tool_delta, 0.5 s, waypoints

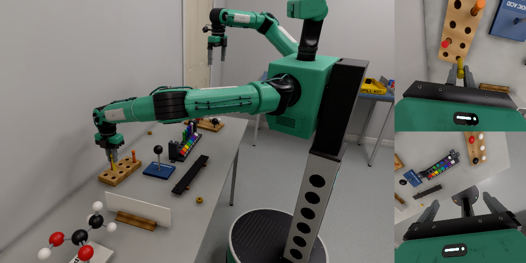R 106 247 1308, 0 100 0, 60 0 80, 110. L -357 597 905, 1 100 0, 95 -1 -32, 16. Base. Camera 722, 1 45 89, 100 -2 0

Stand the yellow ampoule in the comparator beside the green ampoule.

R500500500500500500500 L661579442500500500496 B500500500
